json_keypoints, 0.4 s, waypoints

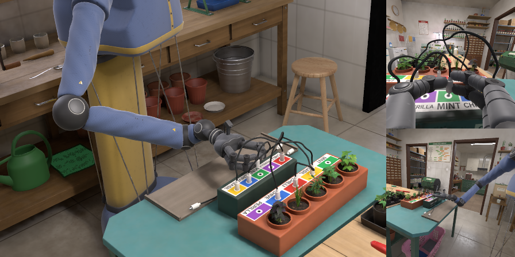R 811 -453 914, 94 -34 -4, -34 -94 0, 5, tips 0 -17 158, 15 8 161, -15 13 160. Base. Camera 1501 -1843 1878, -49 73 -47, 85 52 -7
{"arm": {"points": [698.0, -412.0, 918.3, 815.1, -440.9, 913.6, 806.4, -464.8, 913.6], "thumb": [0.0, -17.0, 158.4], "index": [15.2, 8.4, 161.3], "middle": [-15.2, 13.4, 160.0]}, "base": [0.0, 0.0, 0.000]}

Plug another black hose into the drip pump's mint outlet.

{"arm": {"points": [708.2, -416.2, 917.7, 824.4, -447.2, 912.7, 817.7, -466.1, 912.7], "thumb": [0.0, -12.9, 156.4], "index": [15.2, 3.9, 158.7], "middle": [-15.2, 10.8, 158.8]}}
